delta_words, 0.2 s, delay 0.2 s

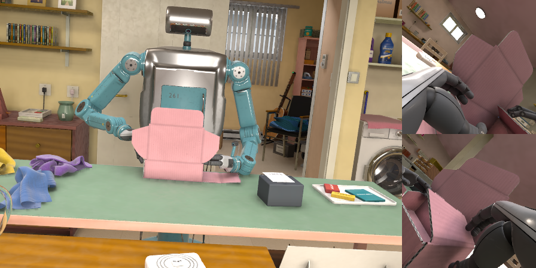R -179 385 1560, 44 76 -49, 49 -65 -58, 61, tips 15 9 125, 21 85 125, 4 84 125. L 27 385 1571, -100 -2 -3, -4 19 98, 48, tips 16 -17 121, 21 -79 125, 4 -79 125. Base. Camera 460, 1 18 98, 100 -8 0

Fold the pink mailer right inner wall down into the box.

R right 6 down 4 near 2 tipaway 2 ccw 5 tipleft 3t499500499i501500500m500499500 L right 1 down 11 away 3 tipaway 1 tipright 1 open 11t487512499i500500500m498503499 B500500500
